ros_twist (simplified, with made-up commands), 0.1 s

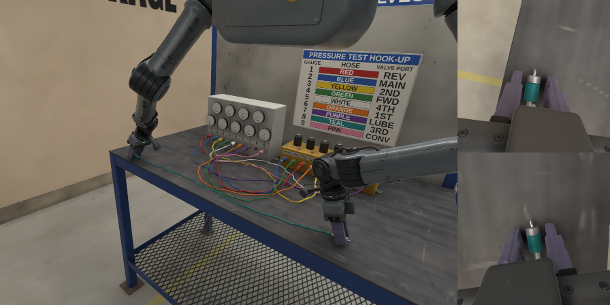R 107 -189 16, 6 -34 -94, -98 -18 0, 31. L -9 730 18, -7 53 -85, 99 13 0, 31. Base. Camera -564 -329 492, 70 61 -37, 67 -74 5

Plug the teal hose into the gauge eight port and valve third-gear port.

right_twist: {linear: {x: 0.000, y: 0.000, z: 0.000}, angular: {x: 0.00, y: 0.00, z: 0.00}}
right_gripper: {position: 0.000}
left_twist: {linear: {x: 0.000, y: 0.000, z: 0.000}, angular: {x: 0.00, y: 0.00, z: 0.00}}
left_gripper: {position: 0.000}
cmd_vel: {linear: {x: 0.000, y: 0.000}, angular: {z: 0.00}}
